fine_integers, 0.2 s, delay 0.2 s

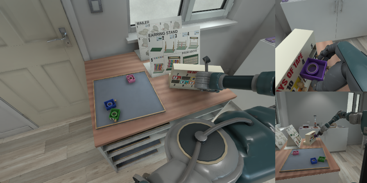R 120 -718 926, 35 -55 -76, -83 -56 2, 50, tips 14 13 124, 23 79 125, 6 79 125, -10 43 56, -22 41 51. Base. Head -50 48. Camera 100 -67 1420, 43 -51 -74, -77 -64 0
11957,-71773,92615,23548,-12432,8620,5043,1367,1336,12398,2333,7865,12536,649,7892,12527,-1008,4302,5570,-2183,4148,5087,0,0,0,-8720,8330

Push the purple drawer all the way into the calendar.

11983,-71749,92811,23547,-12427,8624,5560,1397,1144,12396,2328,8216,12537,648,8277,12525,-1002,4045,6350,-2088,3920,5748,-14,-1,-4,-8715,8331
